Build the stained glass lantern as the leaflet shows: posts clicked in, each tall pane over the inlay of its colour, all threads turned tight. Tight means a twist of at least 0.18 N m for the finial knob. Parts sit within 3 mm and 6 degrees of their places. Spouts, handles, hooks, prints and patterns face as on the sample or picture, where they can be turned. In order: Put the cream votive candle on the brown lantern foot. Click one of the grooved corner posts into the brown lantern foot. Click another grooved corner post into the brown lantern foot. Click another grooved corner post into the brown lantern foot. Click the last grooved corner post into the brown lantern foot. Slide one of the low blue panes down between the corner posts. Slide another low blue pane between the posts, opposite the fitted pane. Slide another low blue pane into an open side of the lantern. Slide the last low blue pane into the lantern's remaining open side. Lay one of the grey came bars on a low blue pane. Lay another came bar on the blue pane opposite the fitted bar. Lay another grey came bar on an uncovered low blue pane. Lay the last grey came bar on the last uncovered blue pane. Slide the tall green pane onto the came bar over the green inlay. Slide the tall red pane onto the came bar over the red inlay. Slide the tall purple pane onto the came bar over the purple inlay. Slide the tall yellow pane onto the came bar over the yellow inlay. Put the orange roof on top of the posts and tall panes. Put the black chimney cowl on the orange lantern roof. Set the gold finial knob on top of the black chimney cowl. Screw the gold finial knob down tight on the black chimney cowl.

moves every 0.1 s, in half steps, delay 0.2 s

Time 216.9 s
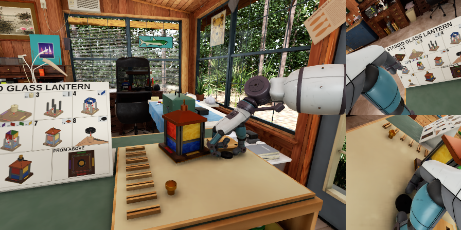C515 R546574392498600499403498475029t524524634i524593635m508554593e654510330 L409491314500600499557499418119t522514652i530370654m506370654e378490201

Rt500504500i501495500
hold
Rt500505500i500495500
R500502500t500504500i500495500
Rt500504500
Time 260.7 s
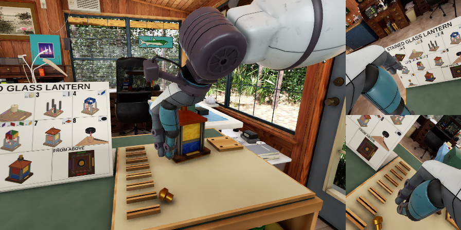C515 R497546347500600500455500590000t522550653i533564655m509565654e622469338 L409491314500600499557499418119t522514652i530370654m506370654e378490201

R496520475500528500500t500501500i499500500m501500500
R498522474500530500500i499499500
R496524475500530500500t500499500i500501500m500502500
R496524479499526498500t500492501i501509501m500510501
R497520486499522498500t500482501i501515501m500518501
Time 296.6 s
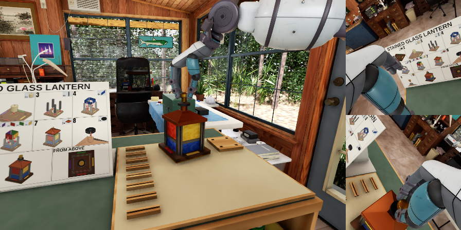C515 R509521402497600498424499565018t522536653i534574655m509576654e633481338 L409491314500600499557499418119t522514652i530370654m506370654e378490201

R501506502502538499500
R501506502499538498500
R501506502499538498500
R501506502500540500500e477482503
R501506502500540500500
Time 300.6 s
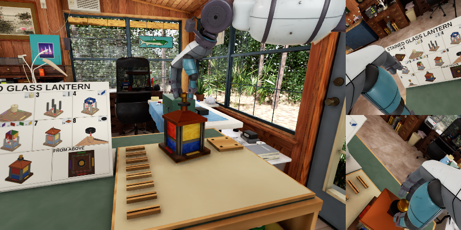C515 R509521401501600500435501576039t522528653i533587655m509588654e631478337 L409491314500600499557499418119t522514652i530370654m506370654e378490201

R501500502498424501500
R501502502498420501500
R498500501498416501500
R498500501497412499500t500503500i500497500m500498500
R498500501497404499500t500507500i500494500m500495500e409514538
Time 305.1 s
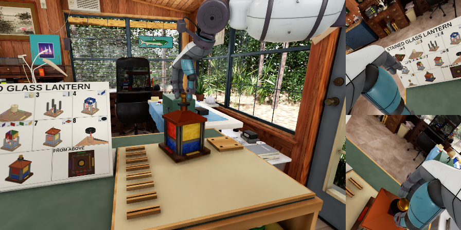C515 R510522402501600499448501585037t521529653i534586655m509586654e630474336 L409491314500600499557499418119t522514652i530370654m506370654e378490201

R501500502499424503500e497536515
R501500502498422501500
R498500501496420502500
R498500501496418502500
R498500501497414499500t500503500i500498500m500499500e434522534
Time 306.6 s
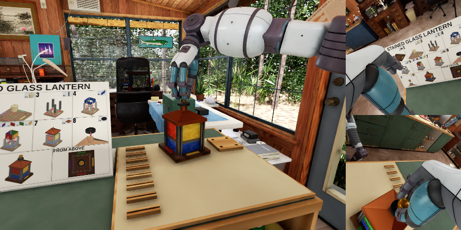C515 R510521402499600499445499417020t522539652i533578654m509579654e597488352 L409491315500600499557499418119t522514652i530370654m506370654e378490201

Rt499506499i500497500m500497499
hold
R500500500500504500500
R500502500500512500500t499508498i499497499
R500502500500530500500
R500502500500554500500
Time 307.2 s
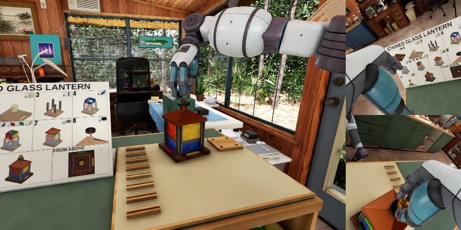C515 R510521402500600499445499417020t522538653i534578654m509579654e597488352 L409491314500600499557499418119t522514652i530370654m506370654e378490201

R500502500500578500500
R500502500501594502500t501508498i500497499m500496499e605504472
R500502500501598502500t501510497i500496499m500495498
R500502500501594502500t501512497i499495499m499494498
R500502500501588502500
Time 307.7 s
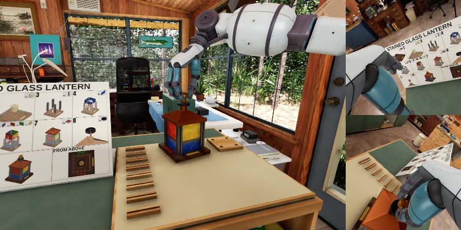C515 R510521402501600499408501460020t521538653i533578654m509579654e615487347 L409491314500600499557499418119t522514652i530370654m506370654e378490201

R500502500504582503500
R499502503504578503500e539482475
R499502503501576502500
R501502502500576500500
R499502503500576500500
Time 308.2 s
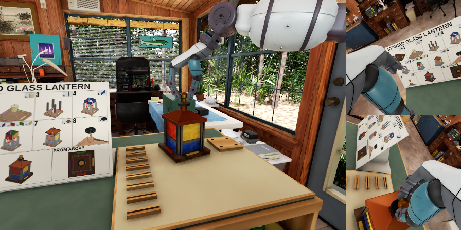C515 R510521401500600499408501539019t521538653i533577654m508578654e631482339 L409491314500600499557499418119t522514652i530370654m506370654e378490201

R499502503502578499500e483464493
R499502503502582499500
R499502503502586499500
R501502502502592499500
R501502502501598497500
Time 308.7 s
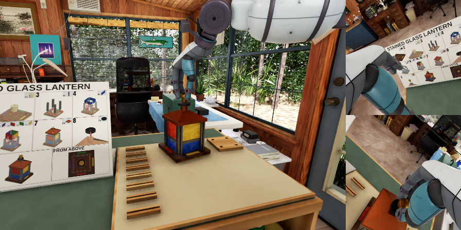C515 R510522402499600499458501591019t521538653i533577654m508578654e628472336 L409491314500600499557499418119t522514652i530370654m506370654e378490201

R501502502499598498500e399446505
R501502502501590497500
R501502502501570497500
R501502502501544497500
R503502501499518498500t500507498i500498499m500498499
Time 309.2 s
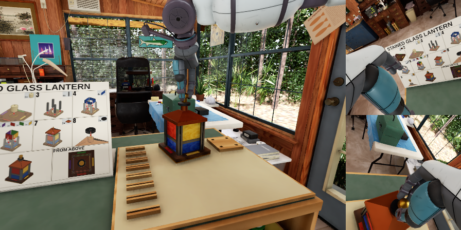C515 R509522402499600499543501590019t522538653i533577654m508578654e606458337 L409491314500600499557499418119t522514652i530370654m506370654e378490201

R503502501499496498500t500501500i500499500m500499500
R503502501500474500500t500499500i500501500m500501500
R503500501500446500500e561522500
R502500499498420501500t499500500i500502500m500502500
R502500499498402501500t499500500m500502500
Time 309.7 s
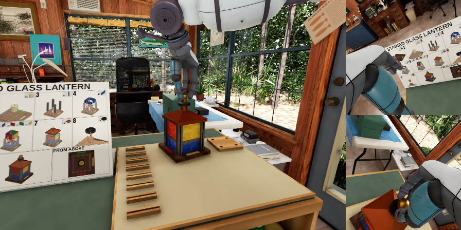C515 R509522402500600500554500584021t522537653i534578654m508578654e602456337 L409491314500600499557499418119t522514652i530370654m506370654e378490201

R502498499499396503500t499496500i500505500m500505500
R500498500500400504500t499492499i500507500m500507500e591568497
R500498500500406504500
R498498501500412504500t500496500i500504500m501503501
R498498501500418504500m501501501
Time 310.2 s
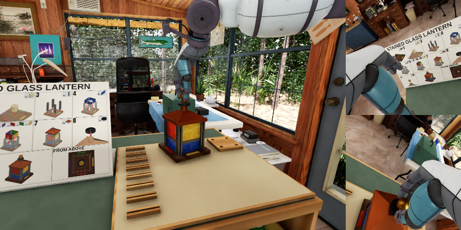C515 R510522402501600499482501598027t522534653i534582654m508582654e625468336 L409491314500600499557499418119t522514652i530370654m506370654e378490201

R500498500499422503500e519546510
R500498500499422503500
R499498503500422504500
R499498503500422504500t500503500i500499500m500498500
R499498503499420503500t500506500i500495500m500494500
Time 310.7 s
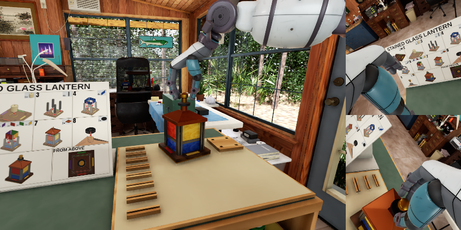C515 R510522401502600499418502558038t521528653i534587654m509587655e632480338 L409491314500600499557499418119t522514652i530370654m506370654e378490201

R498498501499416503500t500509500i500492500m500491500e447524532
R498498501499414503500t500510500i500490500m500495500
R499498503498418501500t500504500i500496500m500494500
R498496501498434501500t500498500i500496500m500499500
R496498500500458500500t500503499i499500500m500497499
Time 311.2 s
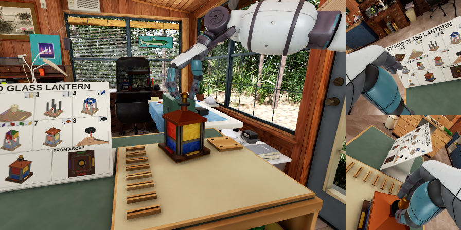C515 R510522402500600500402500479023t521536653i534580654m509580655e621487345 L409491314500600499557499418119t522514652i530370654m506370654e378490201

R498498501t500510497i499497499m500496498
R500498500501504502500t501515496i499496498m499495497
R501500502501528502500t500513497
R500500500500554500500i500495499m499494498
R500500500500574500500e570500475
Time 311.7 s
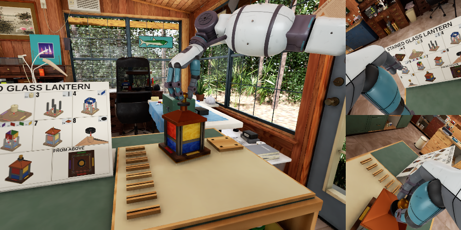C515 R510522402500600499413500450020t522537653i533577654m509578654e612487348 L409491314500600499557499418119t522514652i530370654m506370654e378490201

R500500500501582502500i499494499
R500500500503584501500m500494498
R500500500503580501500
R500500500501578502500
R500500500501576502500
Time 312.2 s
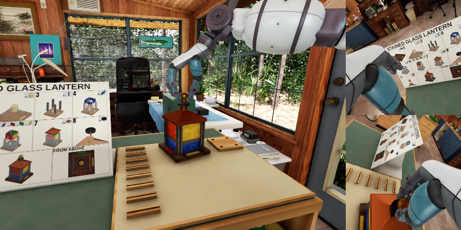C515 R510522402501600499401501513019t521538653i534577654m508578654e628484342 L409491314500600499557499418119t522514652i530370654m506370654e378490201

R501500502503576501500e509466482
R501500502502576499500
R500500500502576499500e478460493
R498500501502580499500
R500500500502586499500
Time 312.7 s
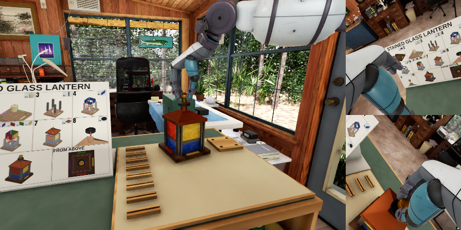C515 R510522402500600499434501575019t521538653i534577654m509578654e632475336 L409491314500600499557499418119t522514652i530370654m506370654e378490201

R500502500501594497500
R501502502501604497500e403438504
R499502503501600497500
R500502500501588497500
R500500500499566498500
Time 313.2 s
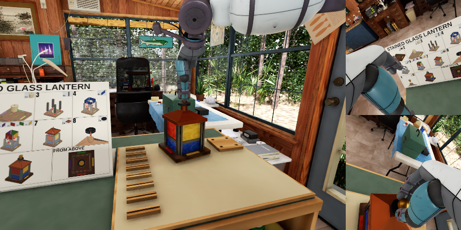C515 R510522402499600499503501600019t521538653i534577654m509578654e615461336 L409491314500600499557499418119t522514652i530370654m506370654e378490201

R500500500499540498500
R502500499499518498500
hold
hold
R500500500499492498500t500509498i499496499m500496499
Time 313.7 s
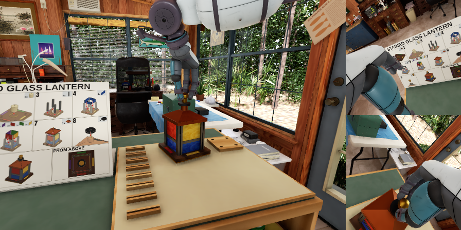C515 R510522402499600499561501579019t521538653i534576654m509578654e599454336 L409491315500600499557499418119t522514652i530370654m506370654e378490202

R500500500500480500500t500502500i500499500m500499500
R502500499500456500500t500499500i500501500m500501500
R503500501500432500500e579530499
R503500501500410500500t500499500i500501500m500501500
R502500499499396503500i500501500m500501500
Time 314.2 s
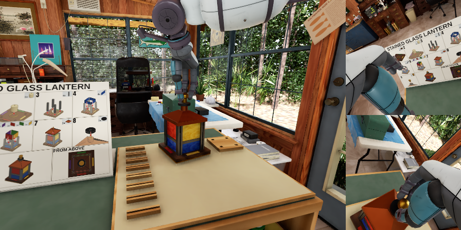C515 R509522402500600499553501585020t521537654i534577655m509578655e603455336 L409491314500600499557499418119t522514652i530370654m506370654e378490201

R502498499499398503500t500497500i500503500m500504500
R500498500499406503500t500493500i500508500m500507500e580570501
R498500501499412503500i500509500m500507500
R501500502499418503500i500506500
R501498502498422505500t500499500
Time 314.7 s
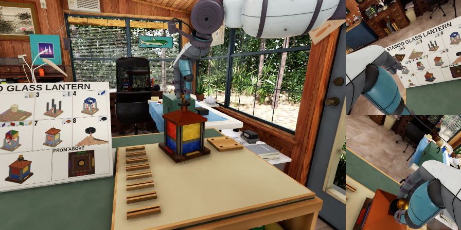C515 R510522402502600499470501596026t522534654i534580655m509581654e627469336 L409491314500600499557499418119t522514652i530370654m506370654e378490201

R500498500497424504500
R501500502499424503500
R498500501499424503500t500503500i500499500m500499500
R499500503496422502500t500506500i500495500m500496500e469534527
R498500501498416501500t500507500i500492500m500492500
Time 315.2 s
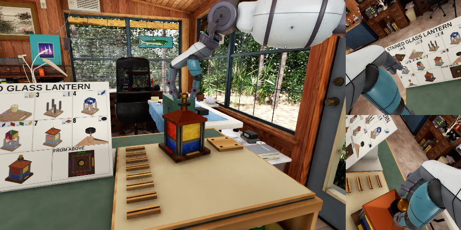C515 R510522402501600500410501544038t521529654i534587655m509587655e632480338 L409491314500600499557499418119t522514652i530370654m506370654e378490201

R498502501498414501500t500506500i500490500m500490500
R498500501498418501500t500505500i500494500m500495500
R498498501498426501500t500505500i500495500m500496500
R497500499497448499500t500504499i499499499m500499499
R497500499497474499500t500508497i499496498m500497498
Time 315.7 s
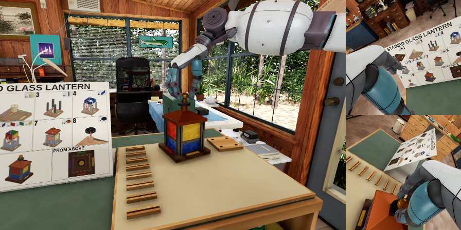C515 R510522402500600500405500470022t522536654i534578655m509578655e619486346 L409491315500600499557499418119t522514652i530370654m506370654e378490201

R500500500499496498500t500513496i499495498m500495498
R500500500500518500500m500495498
R500500500500546500500t500508498i500497499m500497499
R502500499500568500500
R502502499500578500500t501509498i499497499m500496499e571498472
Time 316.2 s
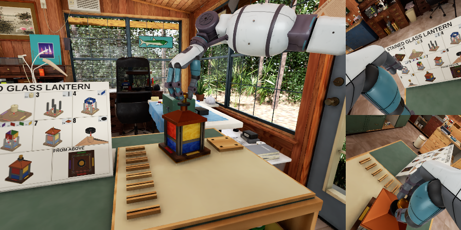C515 R510522402500600499413500450019t522537653i534577654m509577654e613486348 L409491315500600499557499418119t522514652i530370654m506370654e378490201

R502502499501582502500t501510497i499496499m500495498
R500502500503582501500t501512497i499495499m500494498
R500500500503580501500
R500500500501578502500
R500502500501576502500e512466480
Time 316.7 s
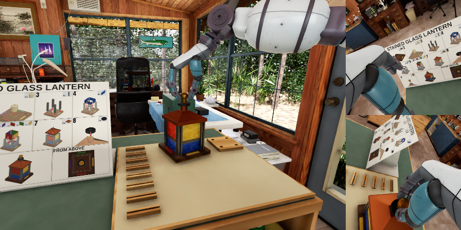C515 R510522402500600499402501522019t522538653i534577654m509577654e629483340 L409491314500600499557499418119t522514652i530370654m506370654e378490201

R500500500502576499500
R500502500502576499500e484458490
R498502501502578499500
R500502500501584497500
R500502500501590497500e432440499
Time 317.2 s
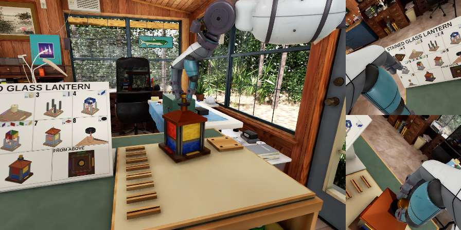C515 R510522402499600499441501581019t521538653i534577654m509577654e631473335 L409491314500600499557499418119t522514652i530370654m506370654e378490201

R498502501501600497500
R499502503501604497500
R501500502501594497500
R500500500500576496500
R500502500498550496500
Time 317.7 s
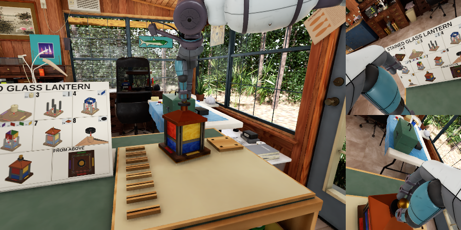C515 R510522402498600499524501597019t521538653i534577654m509577654e612457335 L409491314500600499557499418119t522514652i530370654m506370654e378490201

R500502500499524498500t501508498i499497499m500496499e469498505
R503500501499500498500t500502500i500499500m500499500
R503500501499480498500t500499500i500501500m500501500
R502500499499452498500
R502500499500426500500t499500500i500501500m500502500
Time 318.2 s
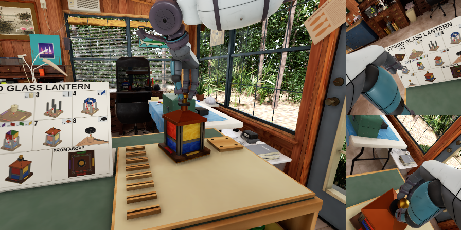C515 R510522402499600499559501581020t522537653i534577654m509577654e600453336 L409491314500600499557499418119t522514652i530370654m506370654e378490201

R502500499499406503500t499499500i500501500
R502500499499398503500t500497500i500504500m500504500e606566501
R502498499499400503500t500493500i500508500m500508500
R500500500499406503500i500508500
R498500501499414503500
